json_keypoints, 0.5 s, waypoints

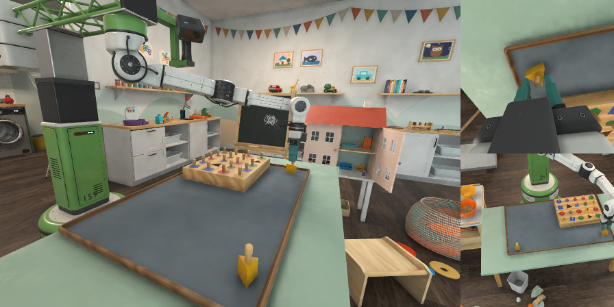R 894 351 818, 0 0 -100, 0 -100 0, 32. Base. Camera 1018 -572 1050, -41 88 -24, 90 43 3
{"arm": {"points": [894.6, 350.5, 938.1, 894.1, 376.8, 818.2, 894.0, 324.4, 818.1]}, "base": [0.0, 0.0, 0.000]}

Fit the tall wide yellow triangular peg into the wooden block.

{"arm": {"points": [894.8, 350.7, 934.1, 894.5, 361.1, 814.1, 894.4, 340.8, 814.0]}, "base": [0.1, 0.0, 0.000]}
